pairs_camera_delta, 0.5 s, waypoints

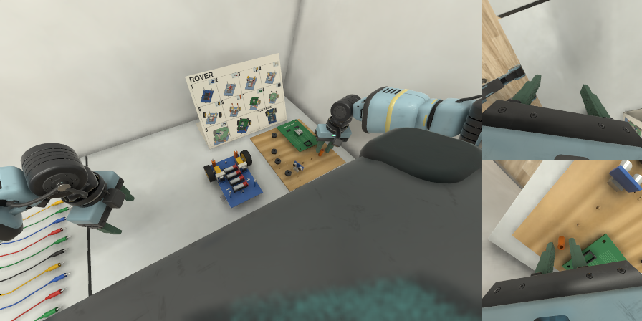R 340 -45 748, 0 59 81, -100 -4 3, 28. L -309 138 470, 0 58 81, 1 -81 58, 78. Base. Camera 1372, 0 -59 -81

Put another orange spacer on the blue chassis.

R: position x=+0 y=+1 z=+0 grip=-28 | L: position x=+0 y=+0 z=+0 | base forward=+0 left=+0 turn_left=+0.0
